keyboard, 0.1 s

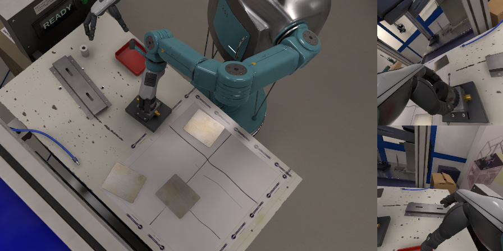R -178 1140 736, 14 88 -46, -96 0 -29, 96, tips 15 -12 123, 21 106 124, 4 106 125. L -43 1208 531, 0 100 0, 19 0 98, 52, tips 16 -13 125, 22 -80 125, 4 -79 125. Base. Camera 1324, 7 94 34, 100 -8 0

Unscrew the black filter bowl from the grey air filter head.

L> d1 f1 e11 z10 thumb 0 -2 0
